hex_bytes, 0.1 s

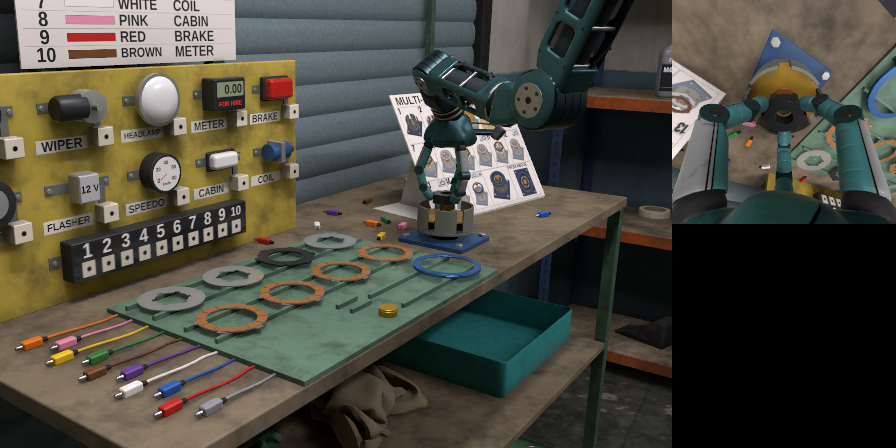R 220 315 1407, 0 100 -1, -59 -1 -81, 43, tips 0 -29 153, 25 14 154, -27 16 154. Base. Camera 414, 0 26 97, 100 -1 0

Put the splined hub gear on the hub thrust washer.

7FF7F480F800800800CE5800800800800800800800800800800800800
